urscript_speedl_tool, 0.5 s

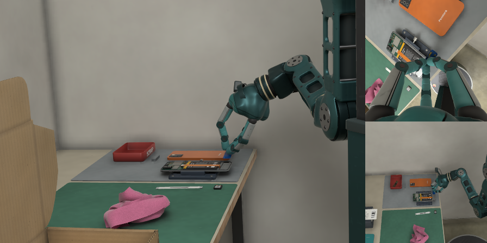R 92 341 1409, -44 88 17, 87 46 -15, 1, tips 0 -8 152, 9 5 153, -7 4 154. Base. Camera 395, -1 19 98, 100 6 0

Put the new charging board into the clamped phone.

speedl(in_tool([-0.067, 0.005, 0.018, -0.01, 0.03, -0.02]), a=5)
rq_move(255)
set_thumb([0.000, 0.000, 0.000])
set_index([0.000, 0.000, 0.000])
set_middle([0.000, 0.000, 0.000])
set_base([0.000, 0.000, 0.000])
